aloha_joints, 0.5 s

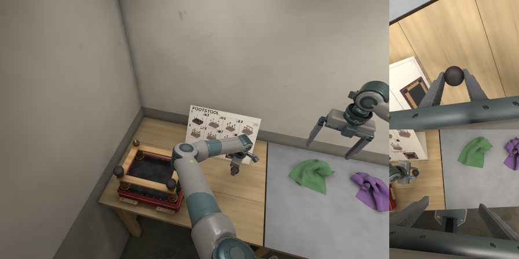R joints 113 9 -90 80 -68 97 -108, 603 32 516, 0 0 -100, 0 -100 0, 128. L joints 68 45 -90 84 -104 73 -52, 640 332 69, 1 0 -100, -100 7 -1, 47. Torso joints 840. Base. Camera -44 301 1176, 59 25 -76, 42 -91 3
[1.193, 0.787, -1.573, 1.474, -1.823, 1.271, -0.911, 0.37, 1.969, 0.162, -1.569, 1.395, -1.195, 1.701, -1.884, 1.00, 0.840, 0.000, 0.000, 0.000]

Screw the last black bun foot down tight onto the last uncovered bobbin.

[1.380, 0.908, -1.510, 1.647, -1.698, 1.483, -0.818, 0.29, 1.969, 0.163, -1.569, 1.396, -1.196, 1.700, -1.883, 1.00, 0.841, 0.000, 0.000, 0.000]
